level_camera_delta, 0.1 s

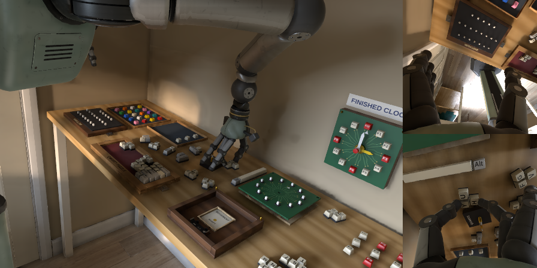R 147 446 867, -2 100 -2, -81 -3 -58, 29, tips 0 -24 144, 23 94 136, 0 22 146, -23 94 136. L -434 235 1157, 0 100 0, 87 0 -49, 126, tips 0 76 145, 23 -74 147, 0 -74 147, -23 -74 147. Base. Camera 1317, 5 39 92, 99 -12 0

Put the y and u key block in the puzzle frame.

R460471503500499500486t500508498i500493505m500488496r500496503 L500500500 B500500500
